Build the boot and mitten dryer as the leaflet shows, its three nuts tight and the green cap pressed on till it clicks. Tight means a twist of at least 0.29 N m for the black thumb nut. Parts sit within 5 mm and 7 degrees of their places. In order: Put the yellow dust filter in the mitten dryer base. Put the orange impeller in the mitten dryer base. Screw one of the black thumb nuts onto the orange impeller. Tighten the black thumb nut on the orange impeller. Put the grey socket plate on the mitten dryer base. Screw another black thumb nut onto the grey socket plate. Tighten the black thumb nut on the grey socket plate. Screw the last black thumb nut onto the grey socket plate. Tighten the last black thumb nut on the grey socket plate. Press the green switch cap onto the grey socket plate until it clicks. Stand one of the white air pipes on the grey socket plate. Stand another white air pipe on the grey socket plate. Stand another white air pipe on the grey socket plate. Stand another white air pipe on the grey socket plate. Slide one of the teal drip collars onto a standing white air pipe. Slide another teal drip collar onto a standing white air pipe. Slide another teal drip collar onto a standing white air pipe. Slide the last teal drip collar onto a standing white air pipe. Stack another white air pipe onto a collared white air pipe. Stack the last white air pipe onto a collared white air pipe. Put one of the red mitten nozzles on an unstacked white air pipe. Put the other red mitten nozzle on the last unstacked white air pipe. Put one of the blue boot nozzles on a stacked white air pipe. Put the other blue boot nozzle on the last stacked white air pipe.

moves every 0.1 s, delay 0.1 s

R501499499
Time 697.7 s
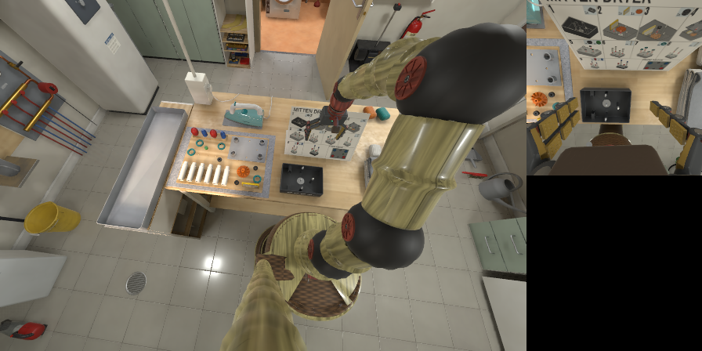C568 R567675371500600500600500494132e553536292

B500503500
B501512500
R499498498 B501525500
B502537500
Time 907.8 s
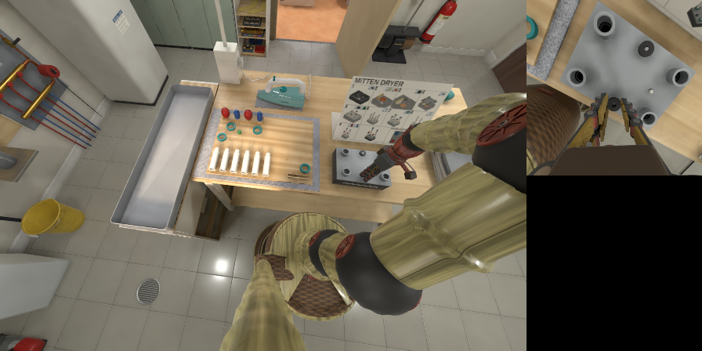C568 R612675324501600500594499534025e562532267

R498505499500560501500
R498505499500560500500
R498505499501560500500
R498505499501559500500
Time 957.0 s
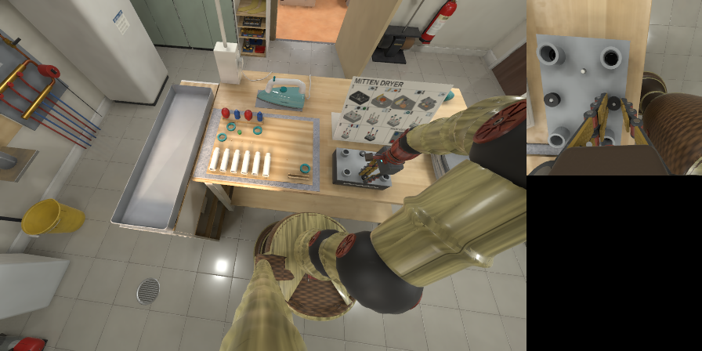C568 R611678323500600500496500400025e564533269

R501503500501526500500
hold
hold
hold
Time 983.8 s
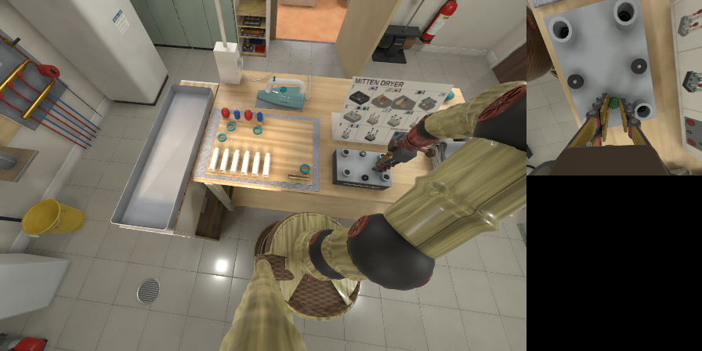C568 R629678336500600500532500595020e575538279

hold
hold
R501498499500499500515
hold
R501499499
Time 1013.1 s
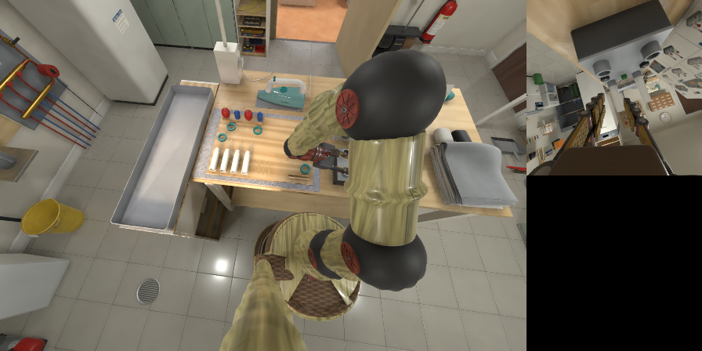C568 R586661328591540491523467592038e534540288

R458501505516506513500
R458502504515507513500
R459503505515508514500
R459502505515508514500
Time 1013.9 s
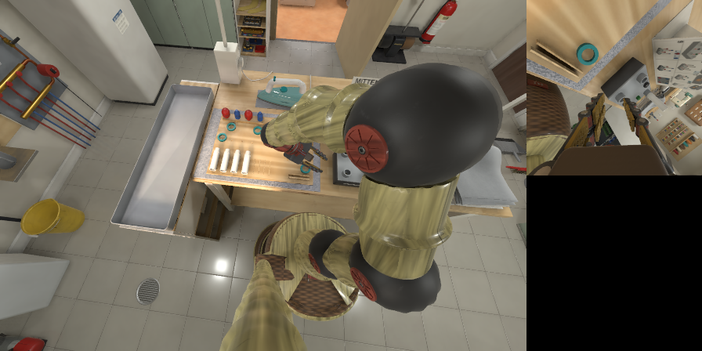C568 R552663333570571498555448565038e532534274

R458502505512510515500
R458501505512511515500
R457501505511511515500
R457501505510512515500
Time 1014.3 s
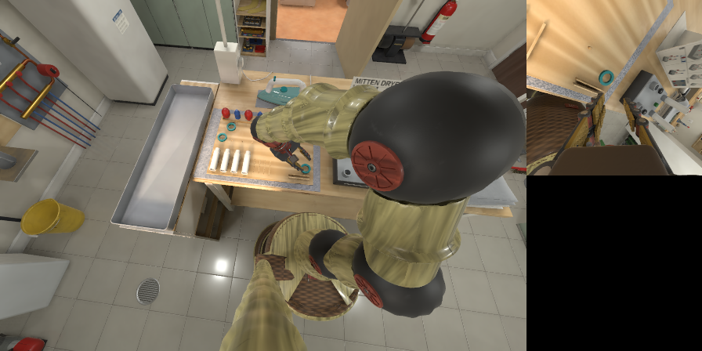C568 R537664335558581501570449550038e532532271

R458501505510512515500
R458501506510512515500
R458501505509513516500
R457501504508513516500
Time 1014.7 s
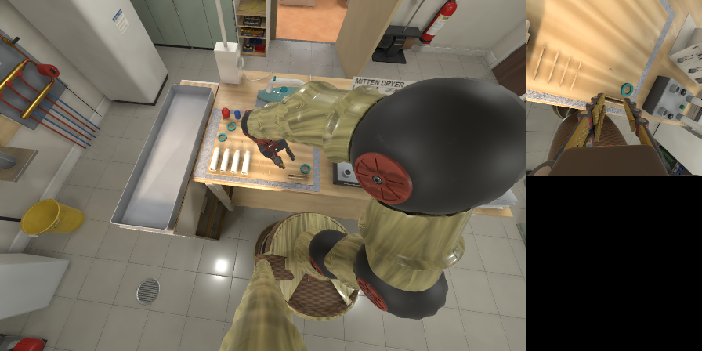C568 R517666338540592505587460528038e532532268

R457501505507513516500
R458502505506513516500
R458502505506514516500
R457503505505514516500
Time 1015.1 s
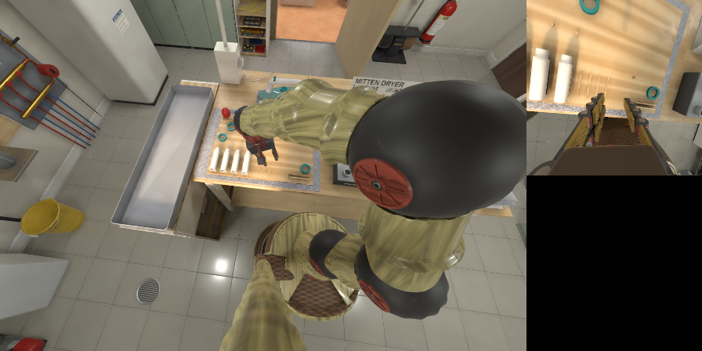C568 R500667340522597509597478508038e531532268

R455505505504514516500
R453508505504513515500
R456511505503509512500
R464515503502506508500
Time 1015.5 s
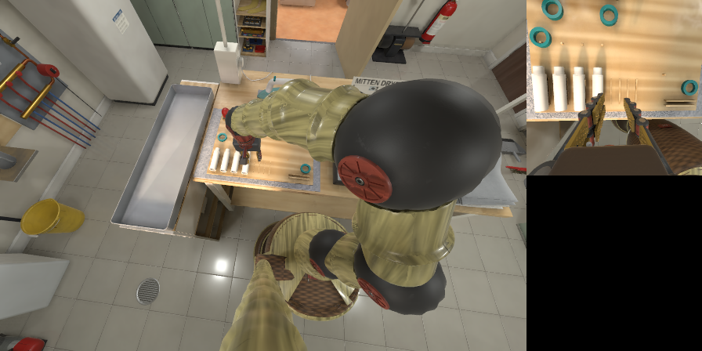C568 R482670342506599511599496491038e527534271

R478517502501503505500
R490517500
R498509500
hold
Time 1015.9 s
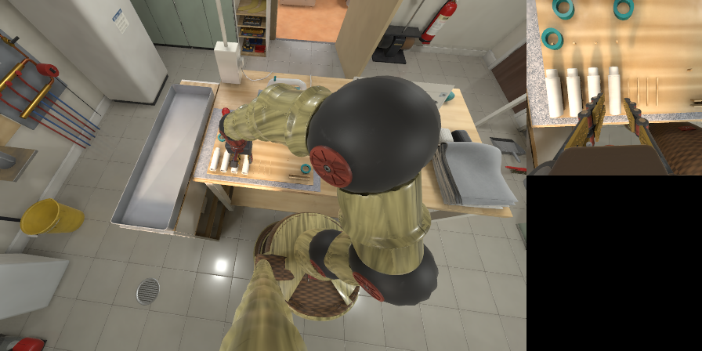C568 R476677343502599512599499488038e523536274

R501499499
hold
hold
hold
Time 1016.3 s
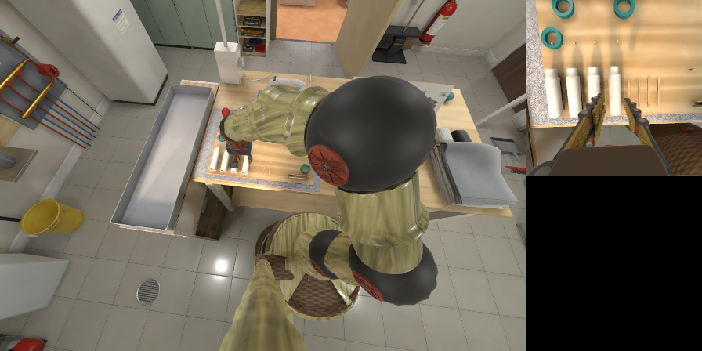C568 R476677343502599512599500488038e523536275

R501507500
R502515500
R502522500
R501521500
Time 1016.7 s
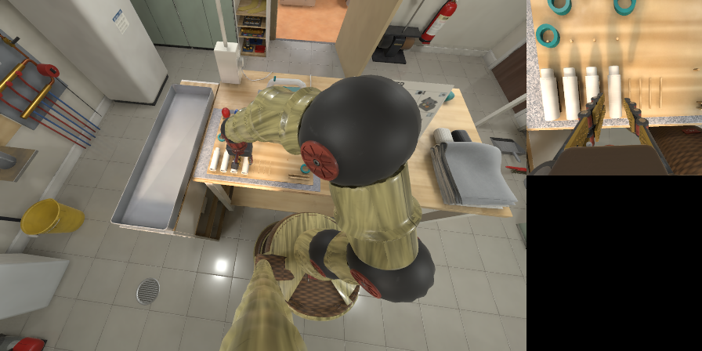C568 R476682343502599512599500488038e521538277

R501519499
R501515498
R501508498
R501502499
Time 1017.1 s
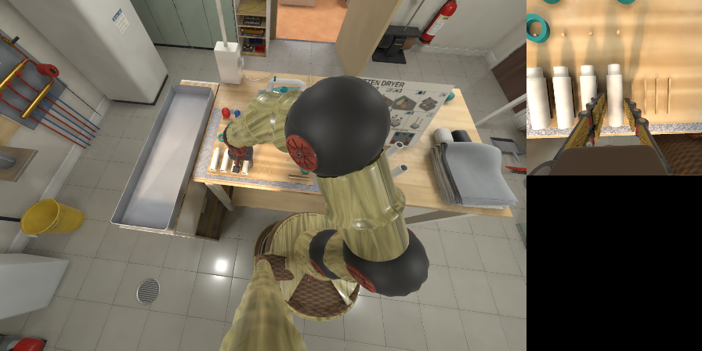C568 R476690343502599512599500488038e518541281

hold
R501498499500500500462
hold
hold
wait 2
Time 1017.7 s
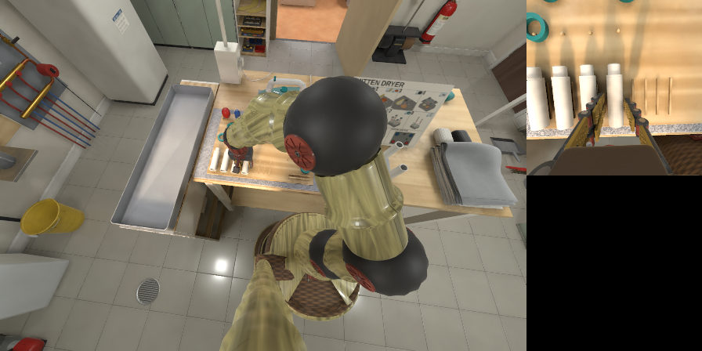C568 R476690343502599512599500488037e518541281

hold
hold
hold
hold
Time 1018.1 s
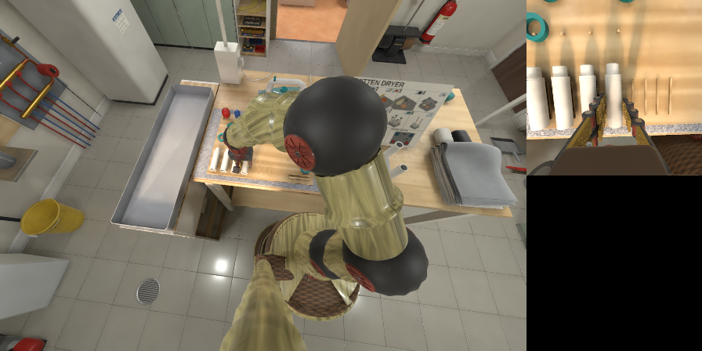C568 R476690343502599512599500488029e518541281

hold
R501489499
R502479499
R505471499
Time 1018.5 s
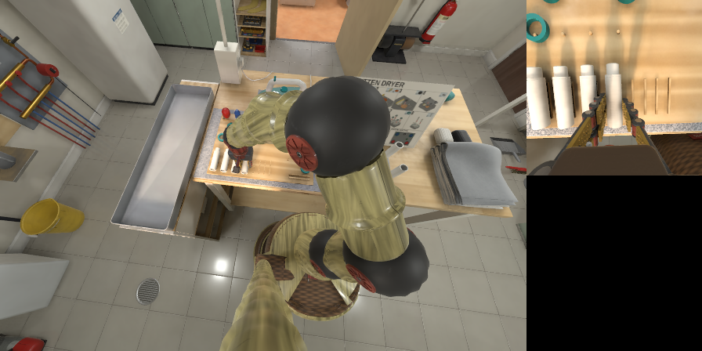C568 R476688343502599512599500488029e518541280

R511471500499499498500
R523473502498495494500
R533475504498491490500
R537480503497488487500
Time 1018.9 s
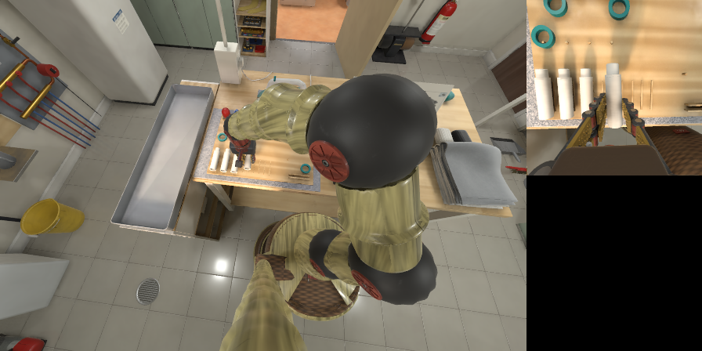C568 R484676344507599511600493495029e525536275

R537484502496487485500
R535487502495486484500
R535488503495486484500
R535488503494486484500
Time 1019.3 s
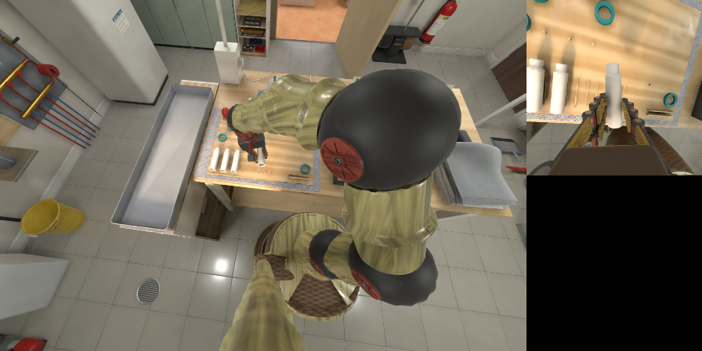C568 R498671345525597507596474514029e526535275

R536488502494487484500
R536489502493487484500
R536489502492487485500
R535490503491487485500
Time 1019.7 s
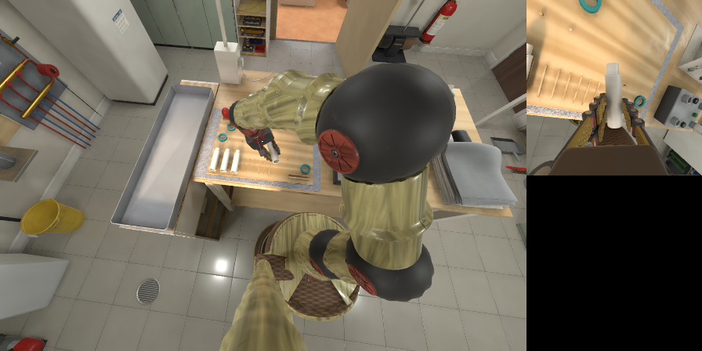C568 R510667346541591505586460532029e525535276

R536490503491488485500
R536490503490488485500
R536490503489488485500
R535490503489489485500
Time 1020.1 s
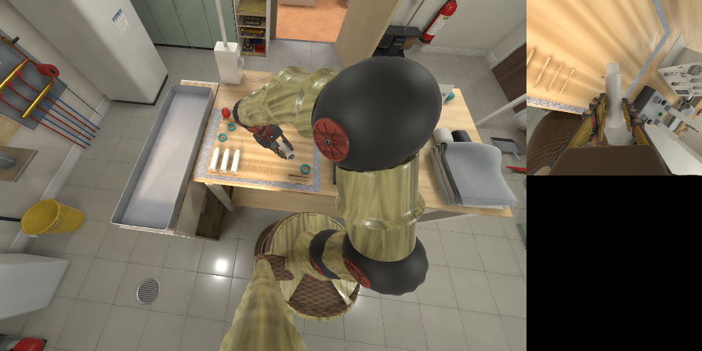C568 R526663348559581500568450554029e525536281

R536490503489490486500
R536490502488490486500
R536490502487490486500
R535490502486491486500
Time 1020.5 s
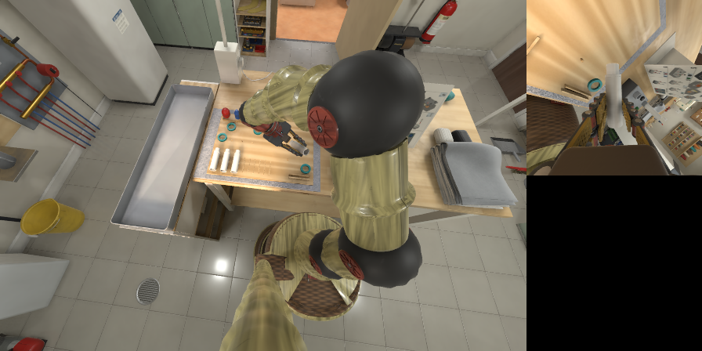C568 R540659349573568497550450570029e524538285

R535490503486491486500
R536490503486492486500
R536490502485492487500
R535490502485493487500
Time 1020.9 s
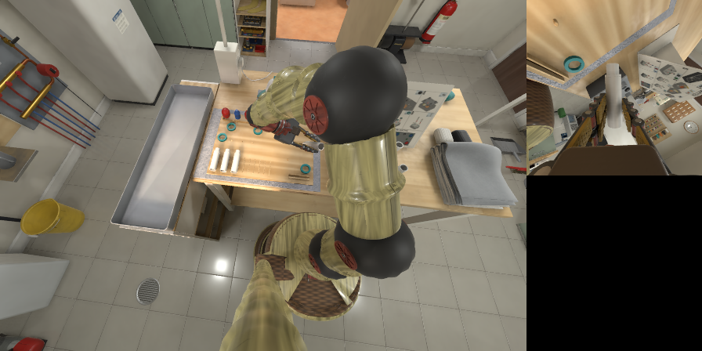C568 R553656350584553493533458584029e524540291

R535490502485494487500
R535491503484494487500
R536491503484495487500
R536492502483496487500
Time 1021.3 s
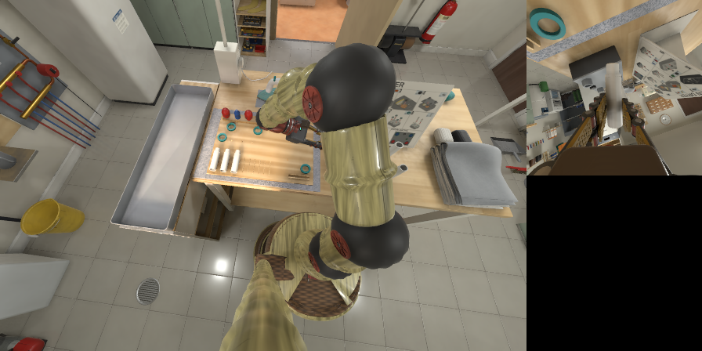C568 R567652352593536490521473594029e526544298

R536492502483496488500
R537494503483497488500
R539496503484498489500
R538500503488498491500
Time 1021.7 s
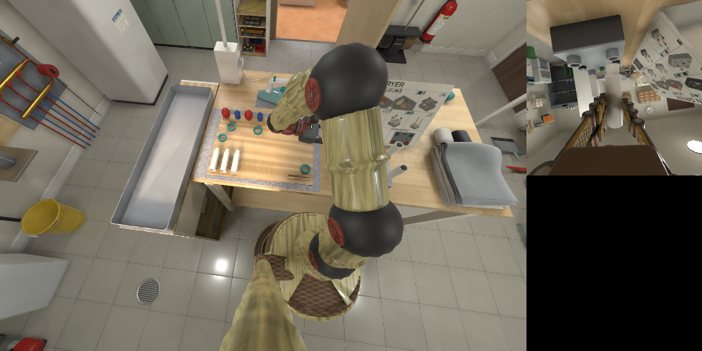C568 R580650353597521487515491598029e528547304

R533505502492498494500
R522511500496499497500
R511514499
R503510500
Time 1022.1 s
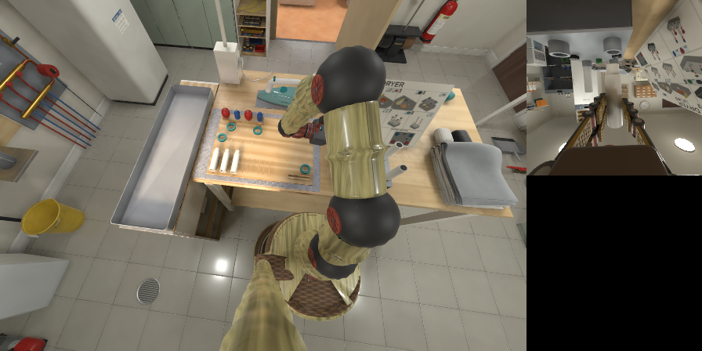C568 R591653353598512486514500599029e532553311

hold
hold
hold
hold
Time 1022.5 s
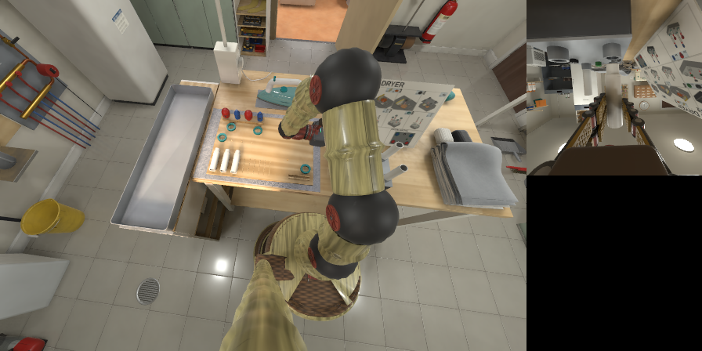C568 R591655354598512486514500599029e532554313

hold
R503503498500500499500
R505508498
R505512498
R503512499
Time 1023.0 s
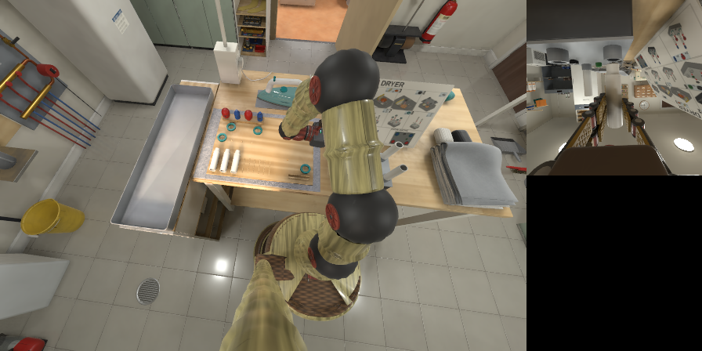C568 R592657353598511486514500599029e532556315

R501512498
R500511498
R500507498
hold
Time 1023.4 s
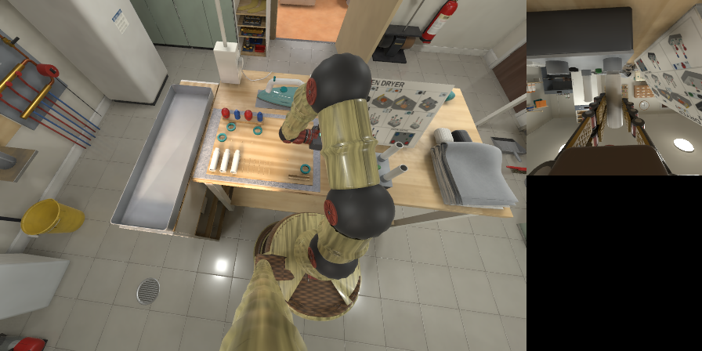C568 R592663353598511487514499599029e532560318

hold
hold
R501498499499500500515
hold
hold
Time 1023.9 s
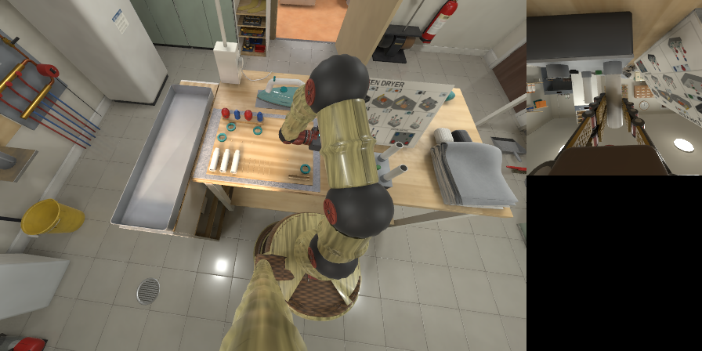C568 R592663353598511487513500599029e532560318

R501499498500500501500
hold
hold
hold
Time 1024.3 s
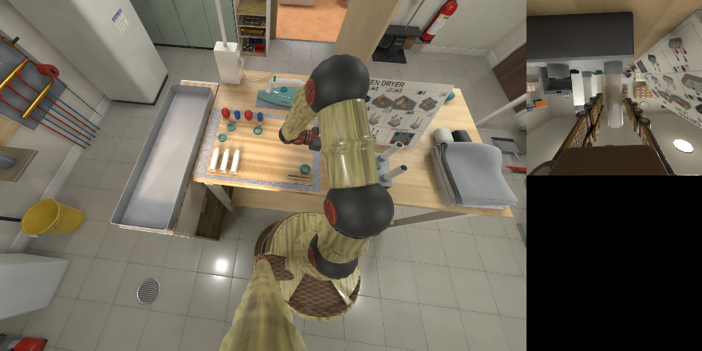C568 R592663353598512487513500599044e532560318

hold
R490496501
R478493502500500500494
R466491502502500501500
R461492501504500502500
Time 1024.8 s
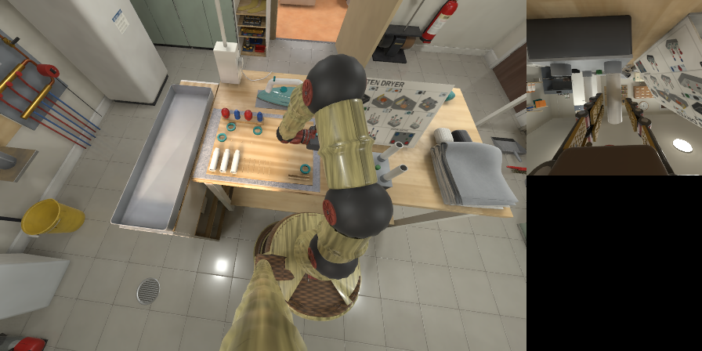C568 R588662354598512487513500599044e529560318

R457494499509501506500
R457497497513502509500
R461499496516502511500
R465501496516503512500
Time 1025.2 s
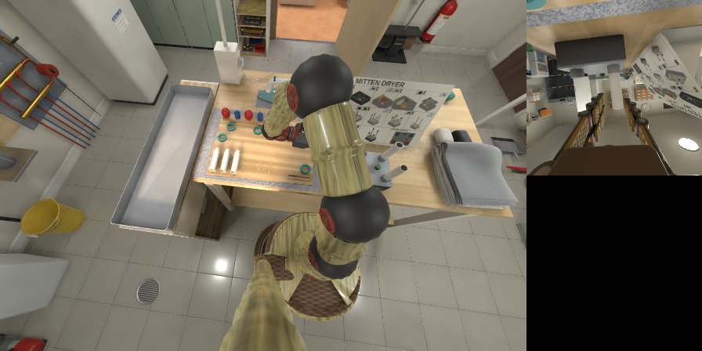C568 R569660354597521488515488598038e520555310

R467501496516504513500
R467501496517504513500
R466501496517505512500
R466501495516505512500
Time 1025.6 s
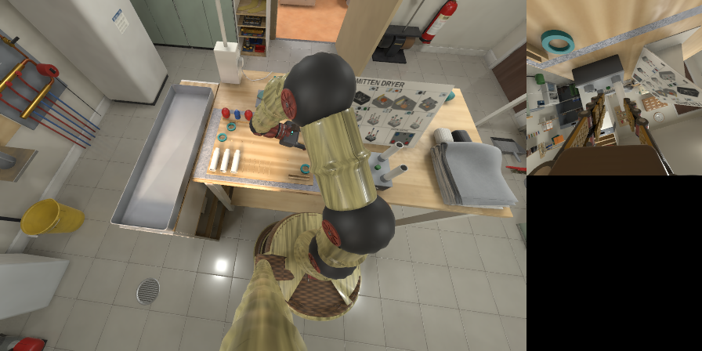C568 R555661353592539491522469593038e518549301

R466501496515506513500
R467501495515507514500
R467501495515508514500
R467501495515508513500
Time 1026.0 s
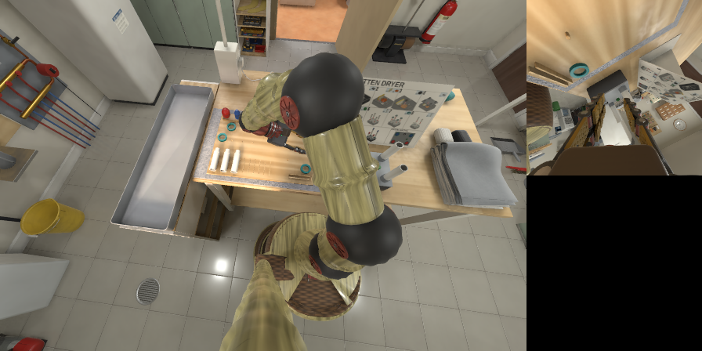C568 R543662352584553494533457584038e518545296

R466501496514508513500
R466501495513509514500
R466501495513509514500
R466501495513510514500
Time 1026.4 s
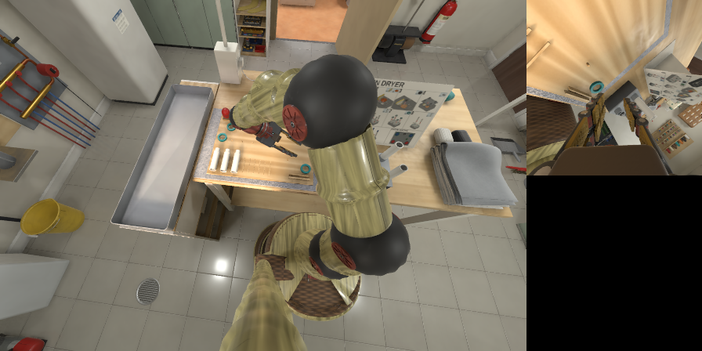C568 R529663350573568497550449570038e518541289

R466502495512511514500
R466501495511511514500
R466501495511511514500
R466501496511511515500
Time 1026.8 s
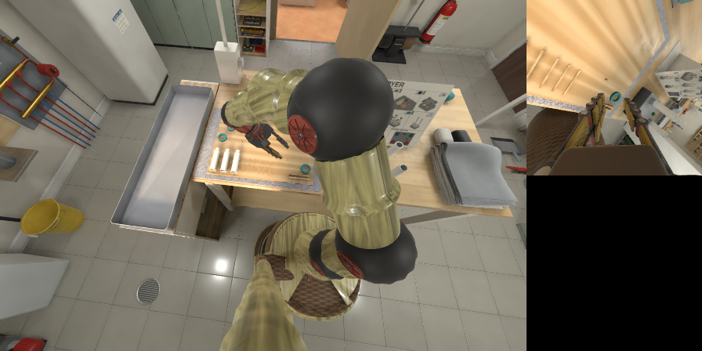C568 R515664349560580501568449553038e519539284

R466501495510512515500
R467501495509512515500
R466501495508513515500
R466502495508513515500
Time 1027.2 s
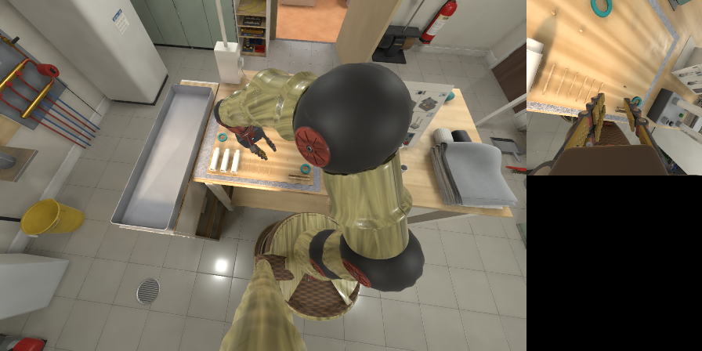C568 R499665347542591505585458532038e520537278

R466502496507513515500
R466502496506513516500
R466503495506513516500
R466503495505513516500
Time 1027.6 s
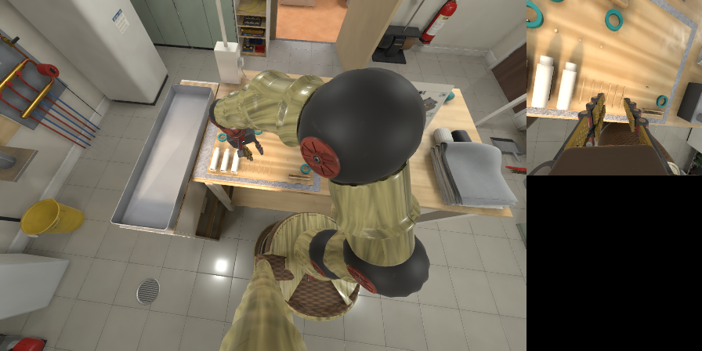C568 R487667346527596508595472515038e521536276

R465505495504514516500
R464507495504513515500
R464511495503511512500
R468514495502507509500
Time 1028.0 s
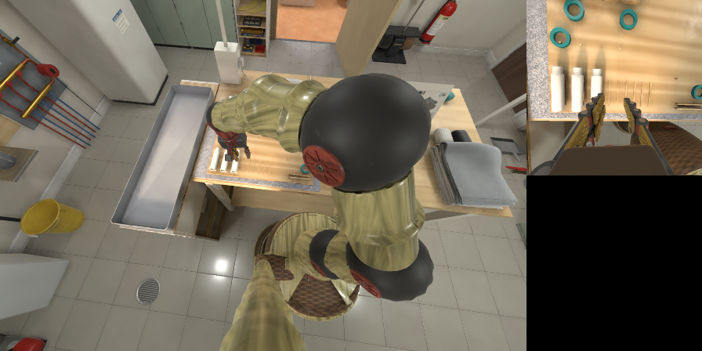C568 R470670344507599511600494494038e520536275

R479517497501504505500
R491517498500502503500
R499510499
hold
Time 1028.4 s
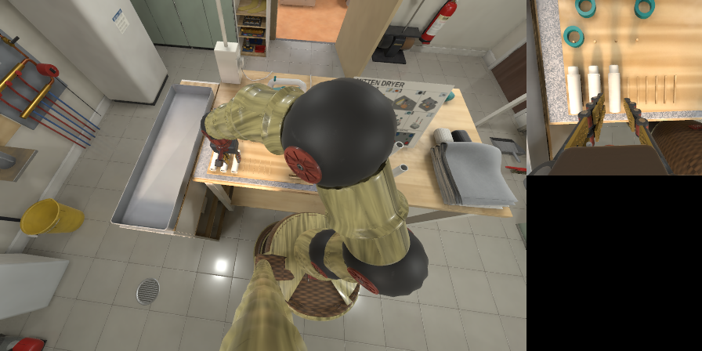C568 R463677343502599512599499488038e516539277

R501498499
hold
hold
R503505503
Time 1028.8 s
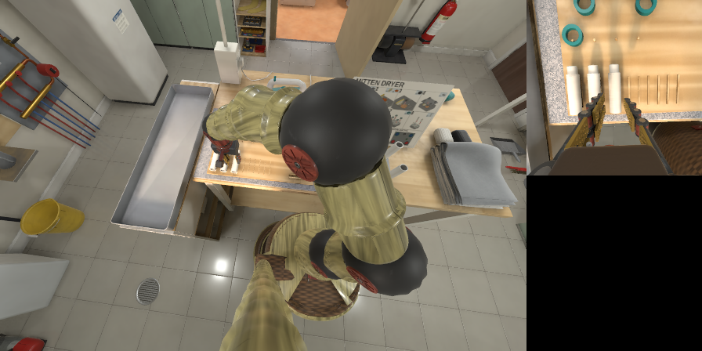C568 R463677344502599512599500488038e516539277

R505512506500501500500
R505520505
R502522502
R501522499
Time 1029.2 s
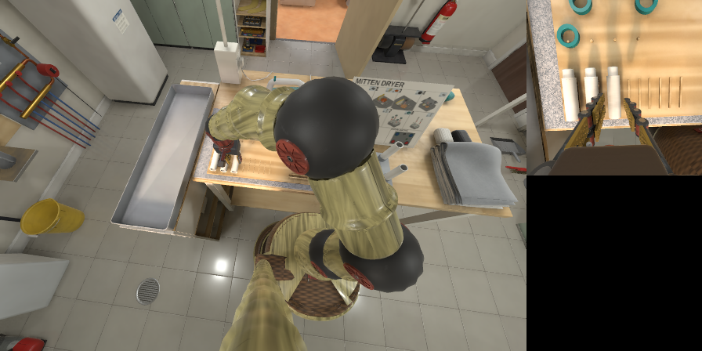C568 R464683345502599511599500487038e513542281

R500518498
R501511498
Re495500505
hold
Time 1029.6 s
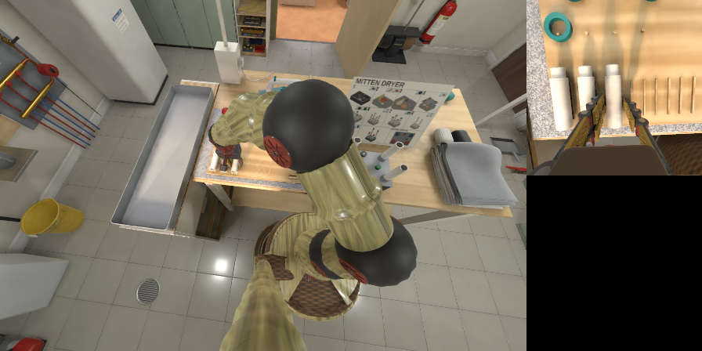C568 R464690345502599511599500487038e511544284

R501497499501500500462
hold
R501498499500500500500
hold
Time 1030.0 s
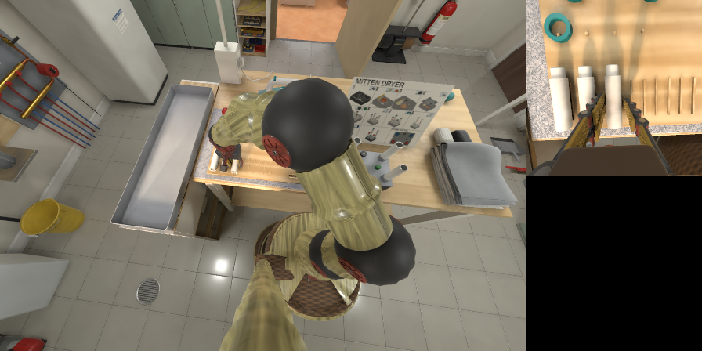C568 R464690345502599512599500487038e511544284

hold
hold
hold
hold
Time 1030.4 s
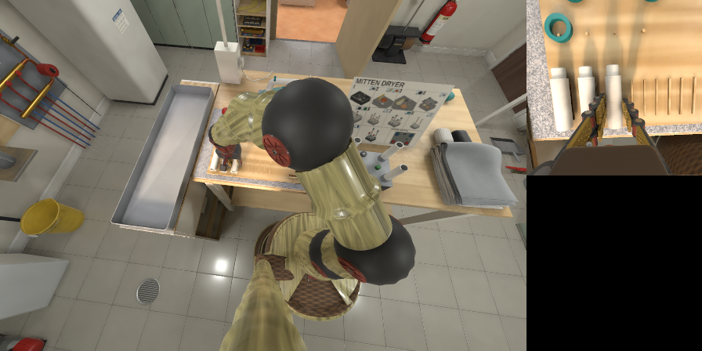C568 R464690345502599512599500487030e511544284

hold
hold
R502489498
R502479498
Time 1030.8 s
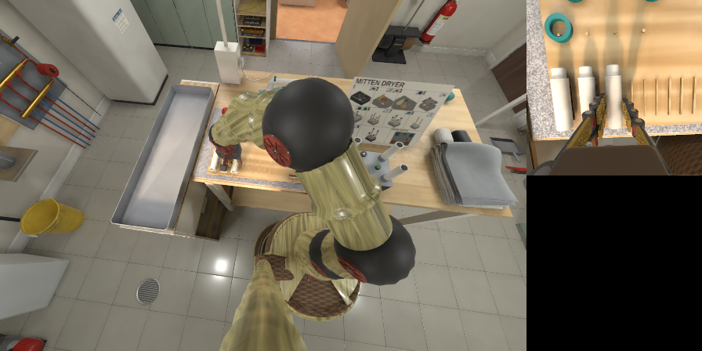C568 R464690345502599512599500487029e512544284

R505471498500499500500
R511471497500498498500
R524473497499495494500
R535475495498492490500
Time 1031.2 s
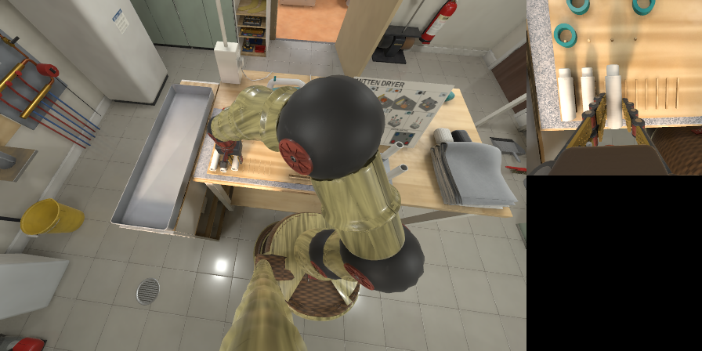C568 R468678345504599512600497491029e517539278

R541479495497489487500
R540483494496487485500
R538487494495486484500
R537488494494486484500
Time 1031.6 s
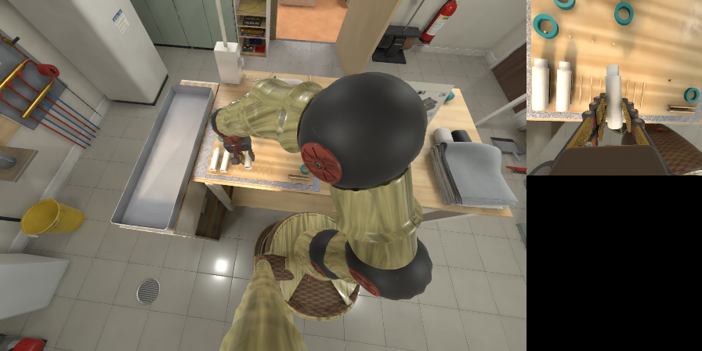C568 R482672343518598509598482506029e521536275

R538488494494486484500
R539489494493487484500
R539489494492487484500
R539490494492487485500
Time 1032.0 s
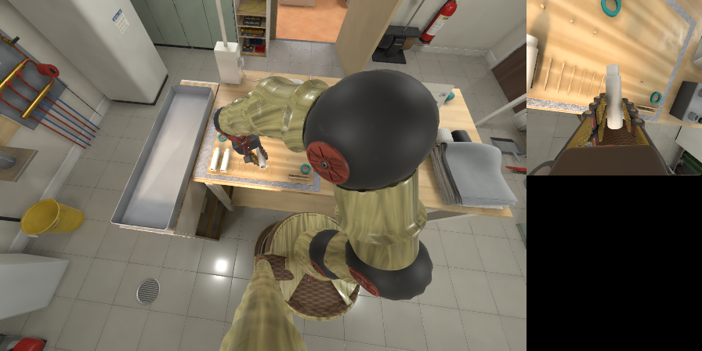C568 R498667341539592505588462529029e522535275

R539490495491487485500
R539490494491488485500
R539490494490489485500
R539490494489489485500
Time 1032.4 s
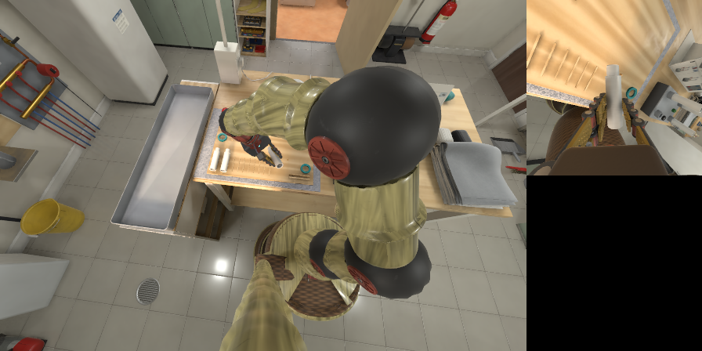C568 R512664339553585502575452546029e522535276

R539490494488489485500
R538490494488489486500
R538490494487490486500
R539490494487490486500
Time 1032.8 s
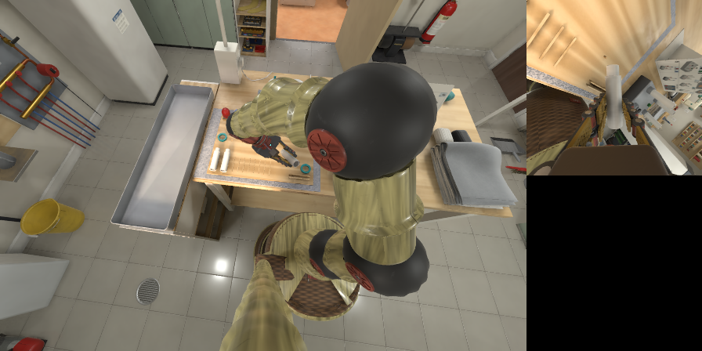C568 R529660336570572497555449566029e523536278

R539490494486491486500
R539490494486491486500
R538490494485492486500
R538489494485492486500
